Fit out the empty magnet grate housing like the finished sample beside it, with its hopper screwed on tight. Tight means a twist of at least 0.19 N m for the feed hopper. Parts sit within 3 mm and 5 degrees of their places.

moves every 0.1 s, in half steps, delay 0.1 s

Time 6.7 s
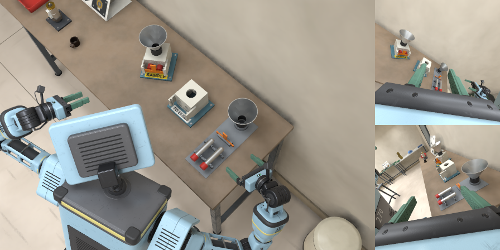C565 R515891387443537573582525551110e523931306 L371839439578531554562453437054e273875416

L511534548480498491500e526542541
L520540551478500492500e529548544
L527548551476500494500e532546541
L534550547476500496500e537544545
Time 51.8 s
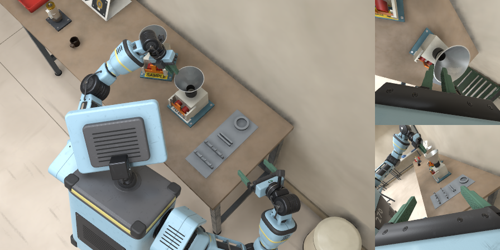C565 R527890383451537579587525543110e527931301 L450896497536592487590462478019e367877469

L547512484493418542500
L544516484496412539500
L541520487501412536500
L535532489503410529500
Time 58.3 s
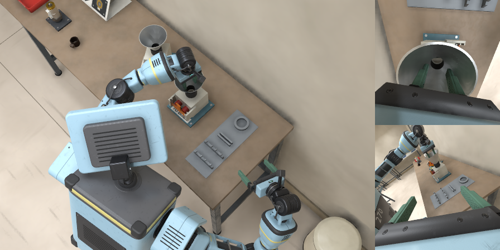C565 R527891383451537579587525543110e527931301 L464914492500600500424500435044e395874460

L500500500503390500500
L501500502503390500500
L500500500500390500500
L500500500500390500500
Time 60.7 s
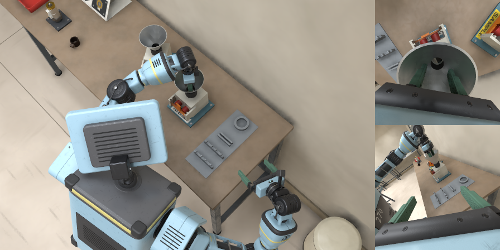C565 R527891383451537579587525543110e527931301 L464914492500600500487500599051e396875460

L500514500500506500500
L500512500500514500500
L500512500498530501500
L500512500498548501500
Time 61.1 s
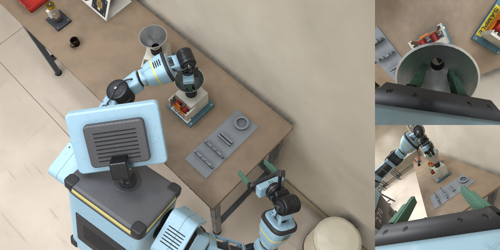C565 R527891383451537579587525543110e527931301 L464915492500600500495500600050e396875460

L500512500500574500500
L500512500500596500500
L500512500498604501500
L500512500500604503500
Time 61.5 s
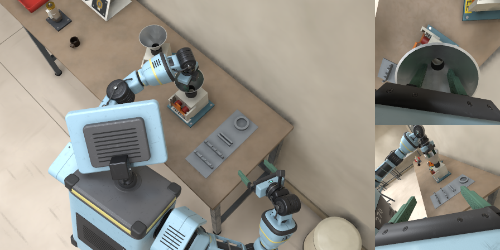C565 R527891383451537579587525543110e527931301 L464916492500600500552500586050e396875460

L500512500500606500500
L500512500500606500500
L500510500498606501500
L500510500498606501500
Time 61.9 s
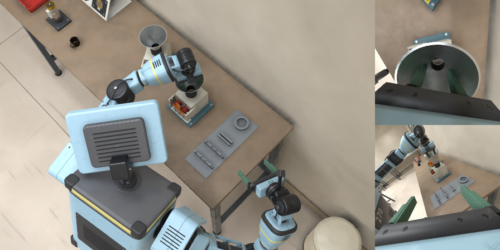C565 R527891383451537579587525543110e527931301 L464916492500600500597500523050e396875460

L500510500498606501500
L500510500498604501500
L500512500498606501500
L500512500498606501500
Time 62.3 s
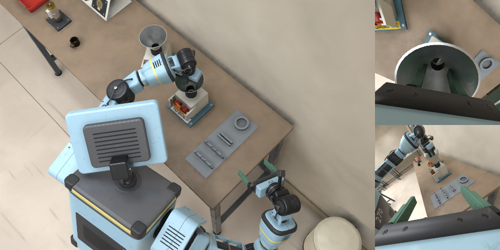C565 R527891383451537579587525543110e527931301 L464916492500600501585500447050e396875460

L500512500498606501500
L498512501498606501500
L498512501498606501500
L499512498498604501500
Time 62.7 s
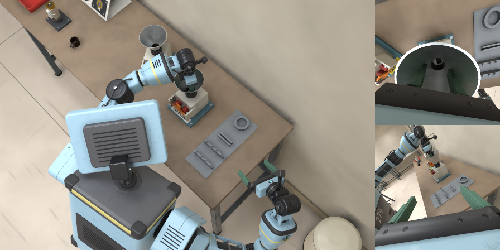C565 R527891383451537579587525543110e527931301 L464916492500600501522501402050e395875460

L499512498497604503500
L500512500497606503500
L498510501498606501500
L498510501498606501500
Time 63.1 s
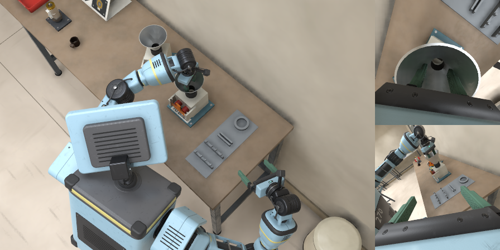C565 R527891383451537579587525543110e527931301 L464916492501600501446501416050e395875460

L498510501497606503500
L497512500497606503500
L497512500498606501500
L497512500498602501500
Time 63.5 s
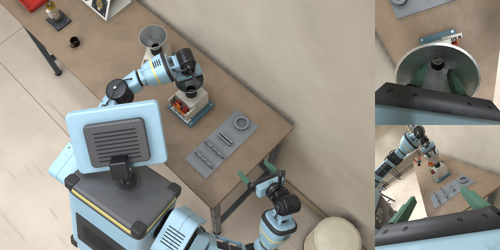C565 R527891383451537579587525543110e527931301 L464916492501600501402501480050e395874460

L498512501498594504500
L498510501498582504500
L498510501500568503500
L497510500500558503500
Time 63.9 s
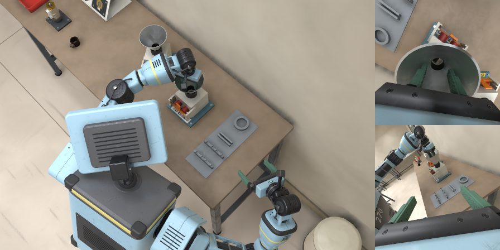C565 R527891383451537579587525543110e527931301 L464917492501600500410501544050e395874460

L497510500500548503500
L498510501500542503500
L498510501500538503500
L498510501500534503500
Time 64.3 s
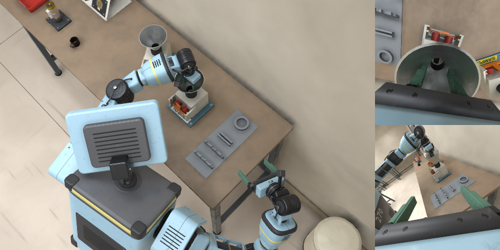C565 R527891383451537579587525543110e527931301 L464917492501600500430500571049e395874460

L498512501498532501500
L500512500498530501500
L500510500500520500500
hold
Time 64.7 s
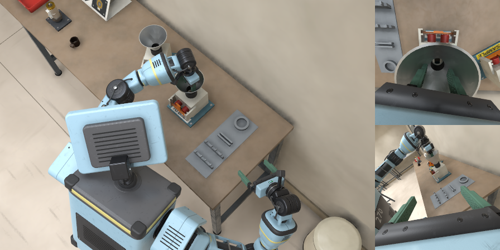C565 R527891383451537579587525543110e527931301 L464917492500600500445500583049e395874460

hold
hold
L497510500500504503490
L497510500500504503490
L500508500
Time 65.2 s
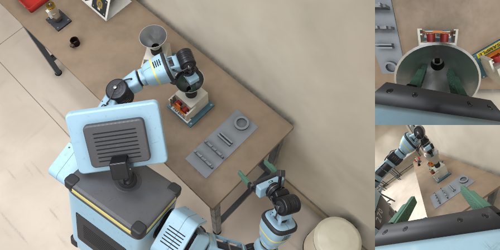C565 R527891383451537579587525543110e527931301 L464917492500600500446500584044e395875460

hold
L500494500
L500484500
L500464500
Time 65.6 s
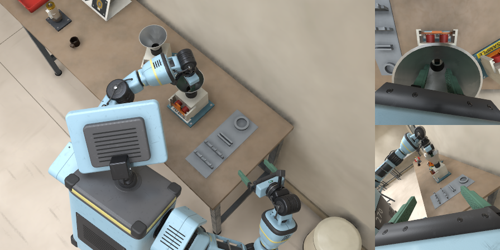C565 R527890383451537579587525543110e527931301 L464918492500600500447500585040e395875460

L500442500500500500503
L497426497502498499540
L492420491502496496540
L482434484505490491533
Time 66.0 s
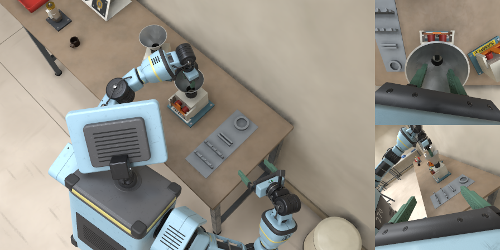C565 R527891383451537579587525543110e527931301 L464906491500600500447500585057e396869459

L471466475507486486500
L466490469508482485500
L461498462509480482500
L457500458510478478500
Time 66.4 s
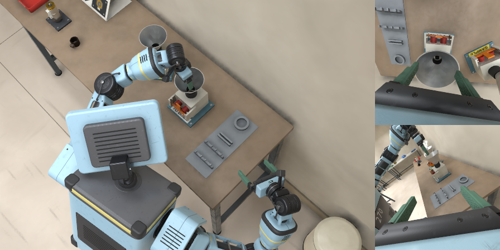C565 R527891383451537579587525543110e527931301 L459897486509599506439501579090e383866464

L454500455510476478500
L454500455510476478500
L456500456510476478500
L456500456510476478500
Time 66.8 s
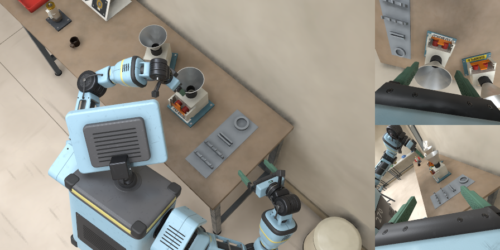C565 R527891383451537579587525543110e527931301 L449896477523596518426505567090e364869469

L455500459510478478500
L457498461509480480500
L467498470507484486500
L479500481505488491500
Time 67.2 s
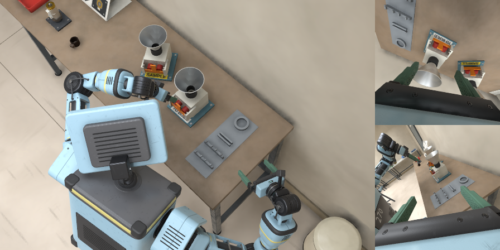C565 R527891383451537579587525543110e527931301 L439896467534589531417513554090e350871469

L489500491
hold
L500500500500500500500
hold
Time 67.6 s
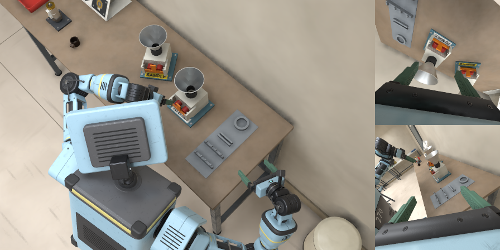C565 R527891383451537579587525543110e527931301 L436896465536587535415515550090e347871469

hold
hold
hold
hold
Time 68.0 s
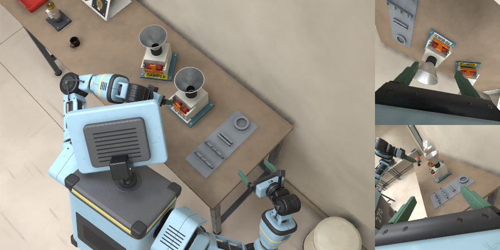C565 R527891383451537579587525543110e527931301 L436896465536587535415515550090e347871469

hold
hold
hold
hold
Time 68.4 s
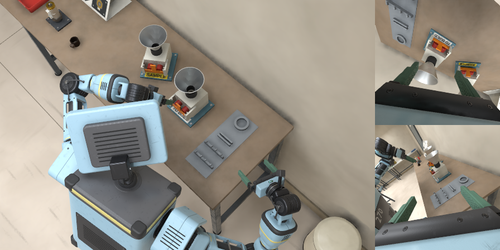C565 R527891383451537579587525543110e527931301 L436896465536587535415515550090e347871469

done
